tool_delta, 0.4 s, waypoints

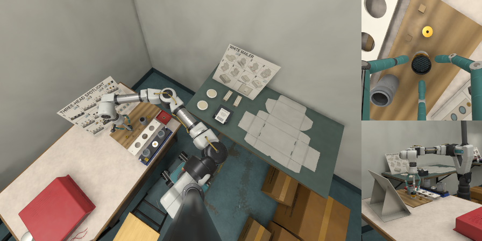R -417 909 293, 0 100 0, -79 0 62, 60, tips 0 -37 200, 31 18 200, -31 18 200. Base. Camera 987, 0 93 36, 100 0 0

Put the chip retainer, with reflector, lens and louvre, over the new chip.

R498500558500500500501t500500500i500500500m500500500 B500500500
